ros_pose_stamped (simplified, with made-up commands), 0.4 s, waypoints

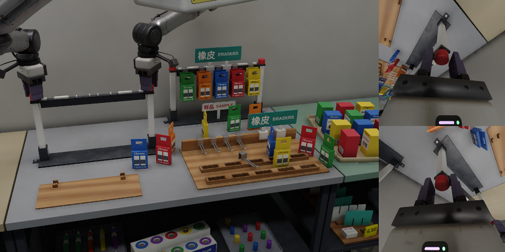R 319 -87 1099, 0 0 -100, -41 91 0, 36. L 518 231 1099, 0 0 -100, 100 -7 0, 36. Base. Camera -715 779 1583, 63 -65 -43, -72 -70 0
right_pose: {position: {x: 0.3187, y: -0.0873, z: 1.0990}, orientation: {x: -0.211, y: 0.977, z: 0.000, w: 0.001}}
right_gripper: {position: 0.0360}
left_pose: {position: {x: 0.5179, y: 0.2310, z: 1.0993}, orientation: {x: -0.732, y: -0.681, z: 0.000, w: 0.001}}
left_gripper: {position: 0.0364}
base: {forward: 0.0000, left: 0.0000, turn_left: 0.000}

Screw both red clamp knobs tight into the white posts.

right_pose: {position: {x: 0.3186, y: -0.0872, z: 1.0997}, orientation: {x: -0.364, y: 0.931, z: 0.002, w: 0.001}}
right_gripper: {position: 0.0230}
left_pose: {position: {x: 0.5174, y: 0.2307, z: 1.0986}, orientation: {x: -0.625, y: -0.780, z: 0.001, w: 0.002}}
left_gripper: {position: 0.0234}
base: {forward: 0.0001, left: 0.0003, turn_left: -0.001}
